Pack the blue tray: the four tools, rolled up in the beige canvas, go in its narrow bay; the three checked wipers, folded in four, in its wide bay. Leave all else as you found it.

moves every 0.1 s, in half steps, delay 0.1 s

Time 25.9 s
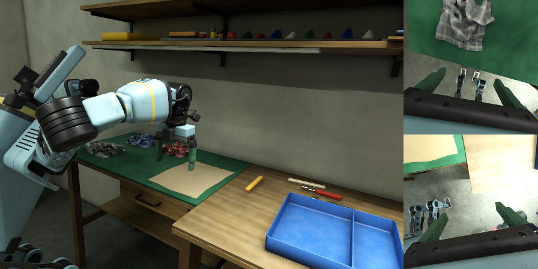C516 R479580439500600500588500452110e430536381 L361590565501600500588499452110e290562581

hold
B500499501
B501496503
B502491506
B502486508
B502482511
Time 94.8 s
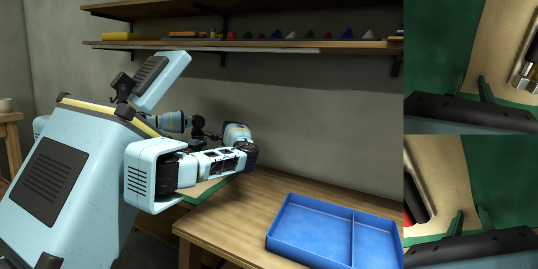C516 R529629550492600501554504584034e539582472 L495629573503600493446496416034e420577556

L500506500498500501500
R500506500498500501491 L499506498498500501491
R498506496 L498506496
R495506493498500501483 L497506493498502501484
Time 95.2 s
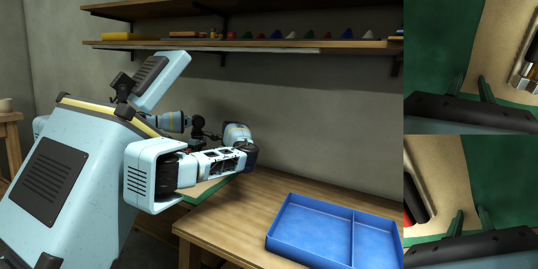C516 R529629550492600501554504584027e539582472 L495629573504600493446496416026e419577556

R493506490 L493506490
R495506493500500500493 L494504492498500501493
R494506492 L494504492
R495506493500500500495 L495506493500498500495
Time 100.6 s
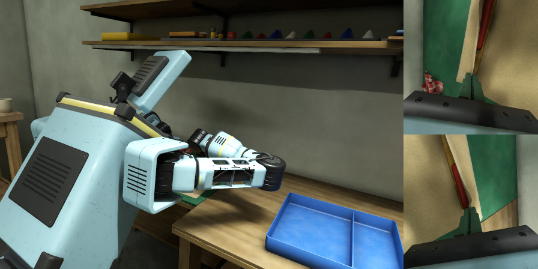C516 R510619522525581553544442568003e554583442 L476619543537581545456558432003e397567567

R500502500500500500511 L499496498500500500511
R500500500 L499496498
R500498500e499490503 L500494500
hold
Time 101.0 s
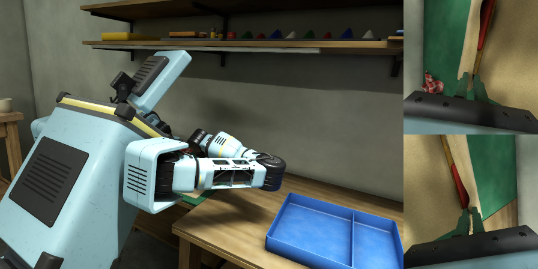C516 R510619522525581553544442568014e554582442 L476619543537581545456558432014e397567567

hold
hold
hold
hold
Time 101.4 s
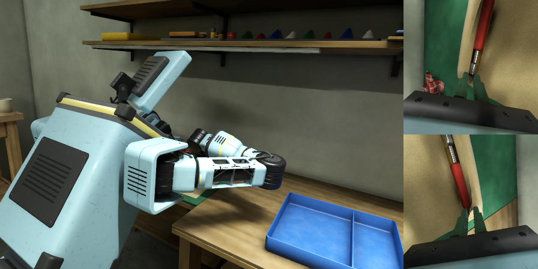C516 R510619522525581553544442568014e554582442 L476618543537581545456558432014e397567567

R495492487494500502503 L493494488496500502503
R486486473489500505505 L485488474492500506505
R481482465488500507500 L481484465488500507500
R478484464487500510505 L479482461486502508505
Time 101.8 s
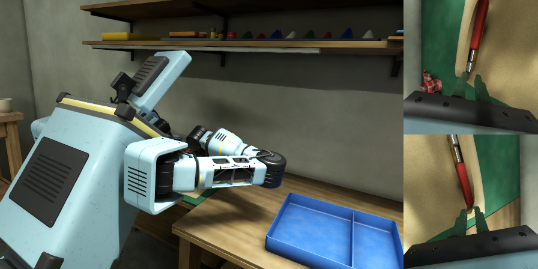C516 R508616517522585548546448572019e555580442 L473616538535585541454553429019e397566567

R480484463483502511500 L479482461481502512500
R478484464478500514504 L478484464478500514504
R479486465476500515500 L482486467478498514500
R482488468479500513500 L482488468479500513500
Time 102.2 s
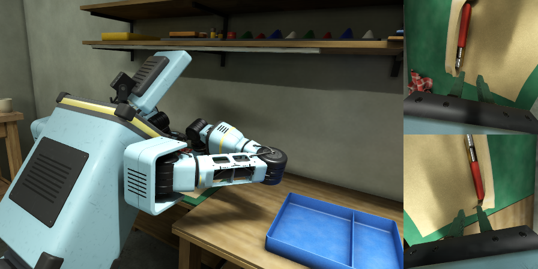C516 R503613509514593534551464578028e554576443 L469612530526593527449537422028e397565567

R485490476485500511500 L485490474483500511500
R490492481488500507500 L490492482489500509500
R493496490 L496496491e500492500
R499498498498500501503e500496500 L498500496498500501503
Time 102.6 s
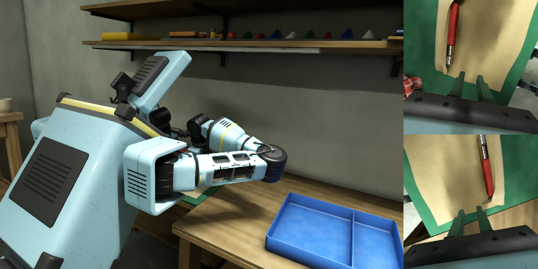C516 R501611505509596525552474581028e554575443 L467610526520596518447527419028e398564567

R500500500e501496497
Re501498497
hold
hold
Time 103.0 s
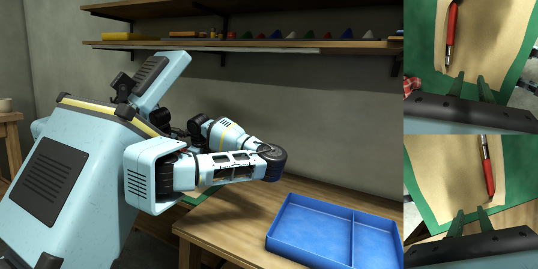C516 R501611505509596525552474581031e554575443 L466611525520596518447526419031e398563567

hold
L508500509495500504496
L519498520488500507491
L530496531481500512500
L535496537478500514493
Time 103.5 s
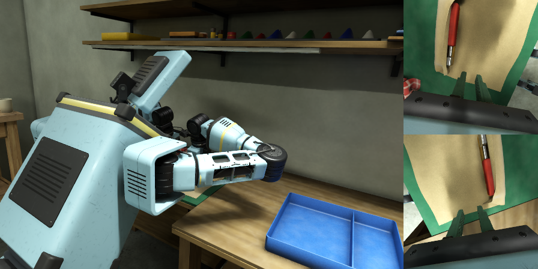C516 R501611505509596525552474581031e554575443 L469610528516598512446519418022e398565567

L539496542477500516500
L542496543475500517494
L545494544473498518500
L545494544473498518493
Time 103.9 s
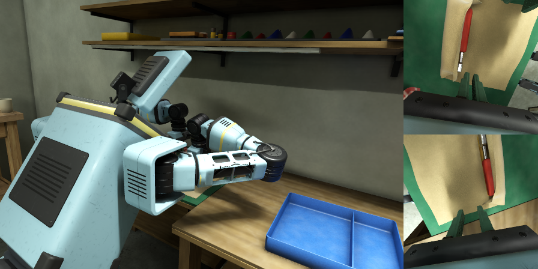C516 R501611505509596525552474581031e554575443 L478609538503600492445495416007e406569564

L541496541475500517500
L538502538478500514500
L533514532483500511500
L526526526490500507500
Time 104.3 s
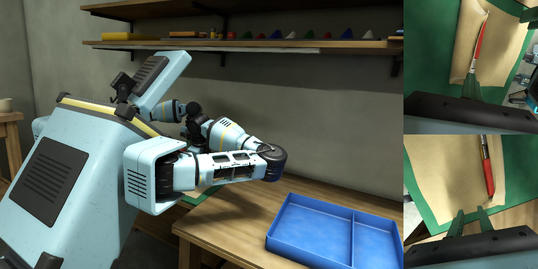C516 R501611505509596525552474581031e554575443 L487609547491596473447472420000e418571557

L516536517
L509540511500498500500
L507534506
L506524504
